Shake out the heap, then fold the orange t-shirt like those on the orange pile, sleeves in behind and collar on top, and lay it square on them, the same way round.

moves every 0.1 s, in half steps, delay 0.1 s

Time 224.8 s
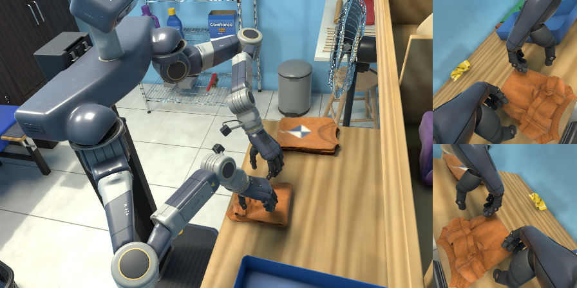C541 R505709422489599507596509526045t515517624i521577626m504577625r487578622l473580609e440662347 L513709455487599500427491567045t515483625i521423626m504423625r487423622l473421609e511646551

R539500494511510500500 L533498486490490507500e497512499
R542502495508508503500 L535504485492490506500e500512496
R544506497506508504500 L539508484493492505500e505506487
R544512497507508501500 L541514483496494506500e507510486
R542520497507508501500 L539518484496494506500
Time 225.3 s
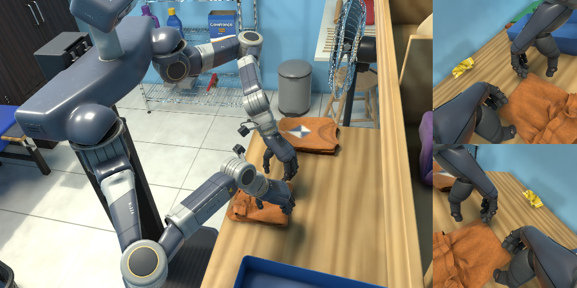C541 R516709421487598515598510520045t515517624i521577626m504577625r487578622l473580609e444663349 L523710450482598492422491562045t515483625i521423626m504423625r487423622l473421609e511648550

R534524499506508504500 L531522487496492506500
R524526501506506504500 L524526490496492506500
R513530501 L515530494
R505532502e503510507 L505534496
R501534502 L501534497
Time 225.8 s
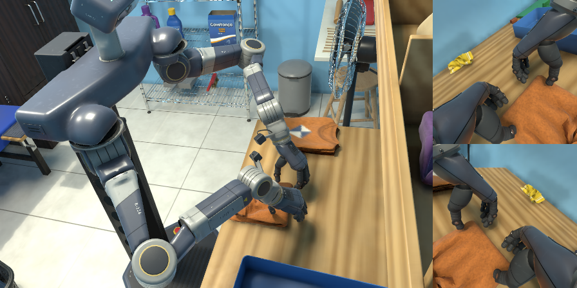C541 R525718421485597521598512515045t515517624i521577626m504577625r487578622l473580609e448667353 L531718447477597488419488558045t515483625i521423626m504423625r487423622l473421609e512654547

R498534501 L499534498
R498528501500502500500 L500528500
R498518501 L500518500e500506496
R498508501 L498508501e503496497
Le501500497
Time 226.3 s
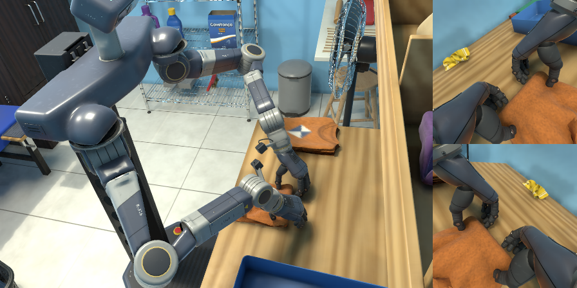C541 R525725421485597521598512514045t515517624i521577626m504577625r487578622l473580609e447671354 L531725446477597488419488558045t515483625i521423626m504423625r487423622l473421609e511658545

R498500501
hold
Rt500502500i500497500m500499500r500498500l500499500 Lt500498500i500502500m500502500r500502500l500501500
R500498500t500505500i500494500m500495500r500495500l500495500 L500500500t500494500i500506500m500505500r500506500l500505500
R501498497t500505500r500495500 L503500501
R503498497t500505500i500494500m500495500r500495500l500495500 L504498500t500495500i500506500m500505500r500506500l500505500
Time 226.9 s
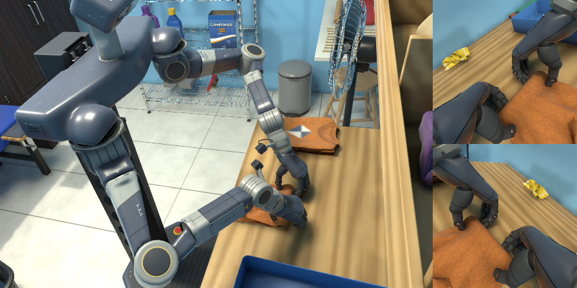C541 R525725421486597521598512514040t515519624i521573626m504574625r487575622l473577609e447671354 L532725446477597488419488558039t515481625i521427626m504426625r487426622l472423609e511658545

R503500497t500504500i500494500m500495500r500495500l500495500 L505498502t500495500i500506500m500505500r500506500l500505500
R504500498t500504500i500494500m500495500r500495500l500495500 L505500502t500495500i500506500m500505500r500506500l500505500
R504498498t499505500i500494500m500495500r500495500l500495500 Lt500494500i500506500m500505500r500506500l500505500
Rt499505500i500494500m500495500r500495500l500495500 L503498501t500494500i500506500m500505500r500506500l500505500
R501500497t499505500i500493500m500495500r500495500l500495500 L504498500t499493499i500506499m500505500r500506500l500505500
